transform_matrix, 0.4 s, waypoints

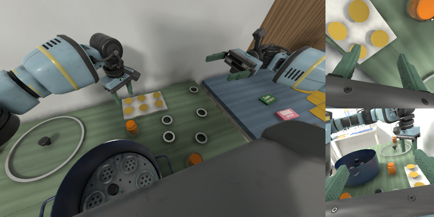R 459 -333 273, 0 100 0, 100 0 0, 110. L 583 9 129, 0 0 -100, -58 82 0, 62. Base. Camera 187 -26 498, 58 -21 -78, -34 -94 0
right matrix: 0.002 1.000 -0.001 0.459 -0.003 0.001 1.000 -0.333 1.000 -0.002 0.003 0.273; gripper: 0.110
left matrix: -0.816 -0.579 0.003 0.583 -0.579 0.816 0.001 0.009 -0.003 -0.001 -1.000 0.129; gripper: 0.062
base: 0.000 0.000 0.000

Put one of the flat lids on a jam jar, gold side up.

right matrix: 0.002 1.000 -0.002 0.459 -0.003 0.002 1.000 -0.333 1.000 -0.002 0.003 0.273
left matrix: -0.816 -0.578 0.003 0.587 -0.578 0.816 0.001 0.012 -0.003 -0.001 -1.000 0.047
